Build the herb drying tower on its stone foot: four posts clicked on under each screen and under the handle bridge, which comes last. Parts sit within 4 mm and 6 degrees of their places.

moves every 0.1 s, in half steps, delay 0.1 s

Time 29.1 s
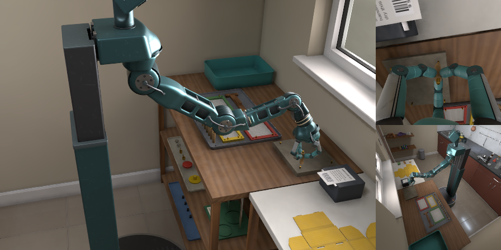C531 R612742594500600500408500539008t500487635i511506636m489506636e532698591

hold
hold
hold
R500506500502502503500
R498510501501502506500
R500512500500500504500
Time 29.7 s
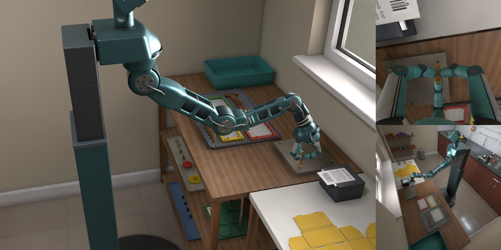C531 R612743595499600500408498540008t500487635i511506636m489506636e532698591

R501514502
R500518500
R500524500
R500528500
R500530500
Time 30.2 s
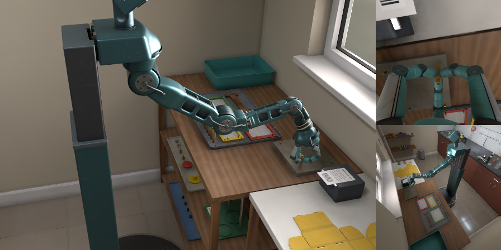C531 R612748595497600500408497540008t500487635i511506636m489506636e533698591

R498530501
R497536499t500516488m524486474
R500534500t500518486i476486476m524486476
R500532500
R500516500
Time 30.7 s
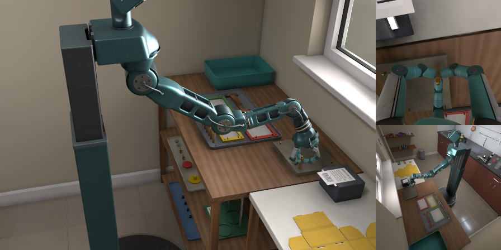C531 R612749595499600500408499540009t500487635i511506635m489506635e533698591

R500500500
R500496500
hold
hold
R493500500500502500500
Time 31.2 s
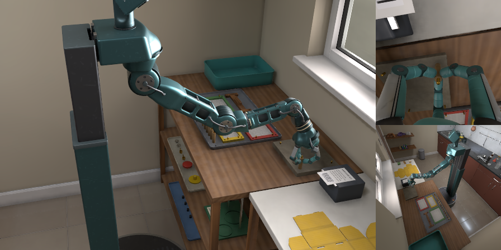C531 R612749595497600500408497540008t500487635i511506636m489506636e532698591

R485502498500504500500
R475502497500508500500
R463502497499508503500
R458502497499508503500
R460502496499508503500
